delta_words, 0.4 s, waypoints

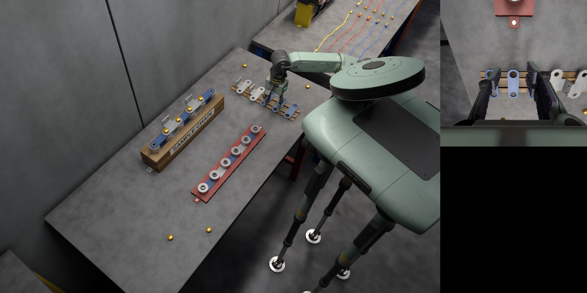R 237 1168 1071, 0 100 0, -80 0 60, 50. Base. Camera 1259, 0 81 58, 100 0 0

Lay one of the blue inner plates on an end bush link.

R right 43 down 18 away 56 ccw 1 close 1 B500500500
